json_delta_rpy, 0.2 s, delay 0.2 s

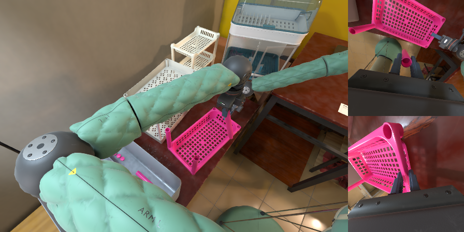R 693 -176 61, -11 55 -83, 16 -81 -56, 16. L 589 5 370, -6 -7 -100, 35 -94 5, 23. Base. Camera 350 377 904, 51 -27 -82, -51 -86 -3

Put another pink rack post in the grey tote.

{"right": {"grip": 0.06}, "left": {"position": {"x": -2.1, "y": 46.2, "z": 10.7}, "rotation": {"roll": -2.4, "pitch": 4.2, "yaw": -0.5}, "grip": 0.00}}
